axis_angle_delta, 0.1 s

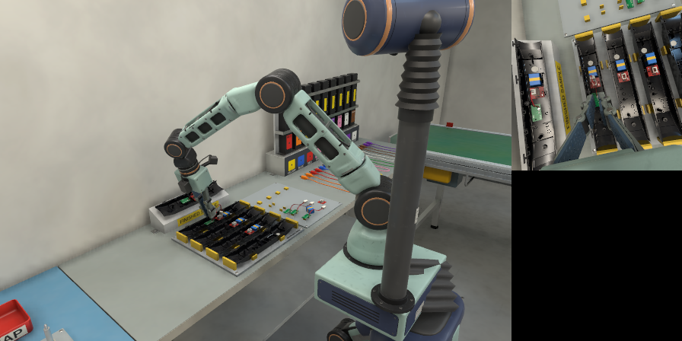R 564 94 867, 3 -34 -94, -100 -4 -2, 11. Base. Camera -306 800 1448, 63 -68 -37, -74 -67 -3

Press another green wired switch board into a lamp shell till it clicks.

position: -1.0 -1.1 2.8
base: 0.0 0.0 0.0
